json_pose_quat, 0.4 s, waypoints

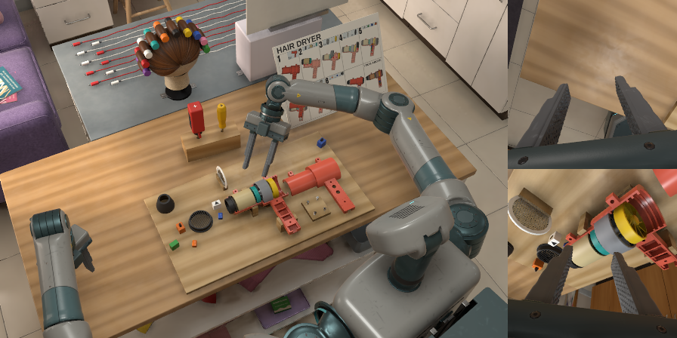R 647 -69 141, -24 49 -84, -90 -44 0, 54. L 617 526 181, 0 0 -100, 35 -94 0, 63. Base. Camera -149 546 1502, 47 -36 -80, -61 -80 0
{"right": {"position": [0.647, -0.069, 0.141], "rotation": [0.152, -0.814, 0.506, 0.241], "gripper": 0.054}, "left": {"position": [0.617, 0.526, 0.181], "rotation": [0.002, -0.984, -0.176, 0.001], "gripper": 0.063}, "base": [0.000, 0.000, 0.000]}

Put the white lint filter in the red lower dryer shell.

{"right": {"position": [0.673, -0.057, 0.146], "rotation": [0.075, -0.905, 0.382, 0.173], "gripper": 0.047}, "left": {"position": [0.617, 0.526, 0.180], "rotation": [-0.002, -0.984, -0.176, 0.000]}}
